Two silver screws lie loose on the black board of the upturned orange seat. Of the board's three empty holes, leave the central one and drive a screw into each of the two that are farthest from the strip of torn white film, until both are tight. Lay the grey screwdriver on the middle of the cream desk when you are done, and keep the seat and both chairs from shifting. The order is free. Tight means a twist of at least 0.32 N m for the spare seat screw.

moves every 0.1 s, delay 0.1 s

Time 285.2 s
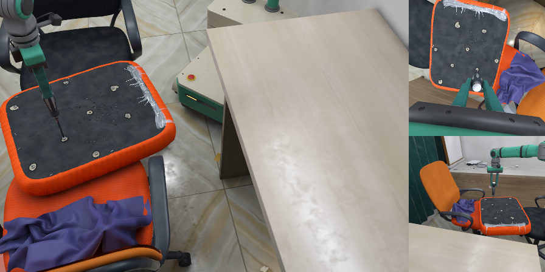C552 R393708450498600497543498410035e429624542

R499502501499556498500e500500500
R500502501499557498500e500498500
R500502501499558498500
R500502501499557499500
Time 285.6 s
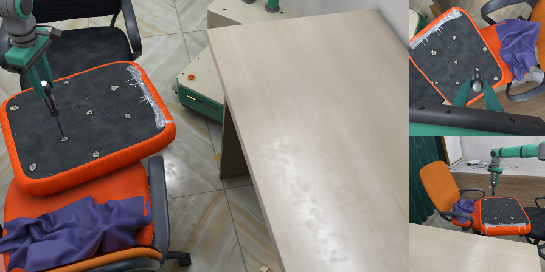C552 R393708451498600497463496407035e429624542

R500502501499557498500
R500502500499557498500e501500498
R501502500499557498500e502498498
R501502500499557498500e501500499
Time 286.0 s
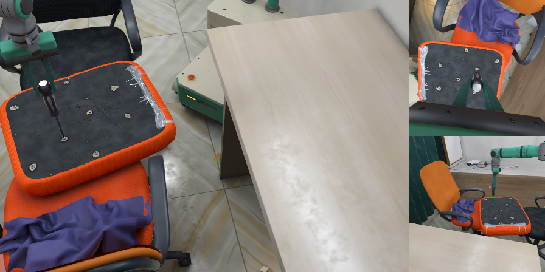C552 R393708451498600497406497467035e428625543

R501502501499557498500e501502500
R501502501499557498500e501502499
R501502500499558498500e501502499
R501502500499559498500e502502498
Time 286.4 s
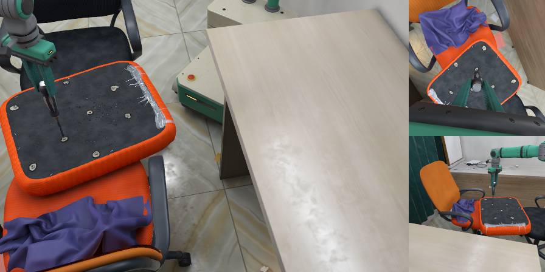C552 R393708451498600497419500559035e428625543

R501502500499559498500e502502498
R501502500499559498500e501502499
R501502500499560498500e501502499
R501502500499560498500e501502499
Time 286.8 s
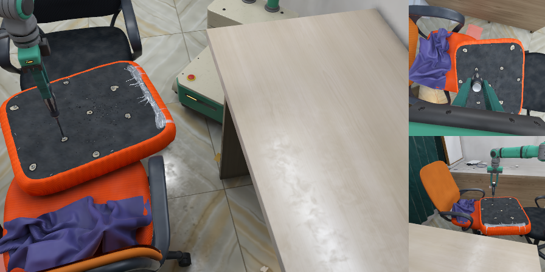C552 R393708450498600497483503598035e429625543

R500502500499560498500e501502499
R500502500499560498500e502502498
R500502500499560498500e501502499
R500502501499558498500e501502499
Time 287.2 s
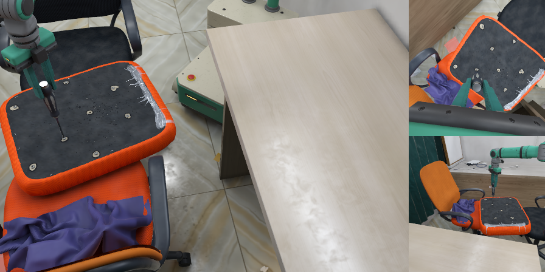C552 R393708450498600497574504567035e429626542

R500502501499540498500e501501500
R500502501500516499500
hold
hold
